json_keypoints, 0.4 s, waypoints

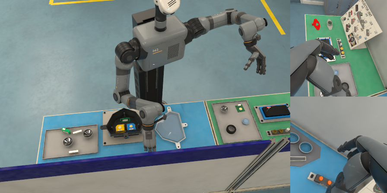R 534 -277 1051, 0 1 -100, 92 -40 0, 71, tips 17 -13 122, 29 105 124, 6 44 75, -13 40 66. L 454 370 1288, 56 -50 -66, -29 -87 41, 96, tips 17 13 122, 29 -106 123, 6 -107 125, -18 -107 121. Base. Camera 1020 -507 2322, -52 22 -82, 41 91 -2
{"right": {"points": [533.6, -278.0, 1170.6, 492.0, -259.4, 1050.7, 575.1, -295.2, 1050.5], "thumb": [17.2, -12.7, 121.9], "index": [29.0, 105.0, 123.8], "middle": [5.6, 43.5, 74.9], "ring": [-13.1, 40.1, 66.5]}, "left": {"points": [386.2, 429.9, 1366.8, 436.7, 319.7, 1311.4, 470.3, 420.0, 1263.9], "thumb": [16.9, 12.6, 122.0], "index": [29.1, -106.0, 123.5], "middle": [5.6, -106.9, 124.6], "ring": [-18.0, -107.0, 121.0]}, "base": [0.0, 0.0, 0.000]}

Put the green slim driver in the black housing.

{"right": {"points": [533.3, -278.2, 1170.6, 491.7, -259.4, 1050.8, 575.0, -295.3, 1050.5], "thumb": [17.4, -12.4, 122.2], "index": [29.2, 105.2, 123.8], "middle": [5.6, 42.8, 75.4], "ring": [-13.2, 40.0, 66.6]}, "left": {"points": [385.7, 429.5, 1367.0, 436.4, 319.4, 1311.6, 469.9, 419.8, 1264.1]}, "base": [0.0, 0.0, -0.251]}
